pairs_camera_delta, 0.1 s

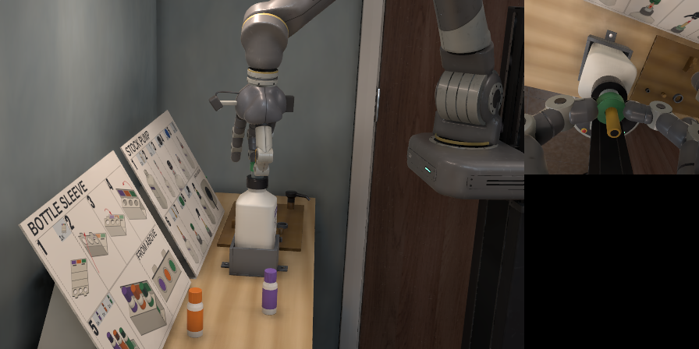R -10 -12 1395, -6 94 34, -17 -35 92, 23, tips 0 -25 157, 30 95 176, 0 22 159, -30 98 176. Camera 575, 3 -96 -27

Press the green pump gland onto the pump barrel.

position x=+0 y=+4 z=+1 grip=-15 thumb thumb_x=+0 thumb_y=+17 thumb_z=-9 index index_x=+0 index_y=+0 index_z=+0 middle middle_x=+0 middle_y=-27 middle_z=-15 ring ring_x=+0 ring_y=+0 ring_z=+0
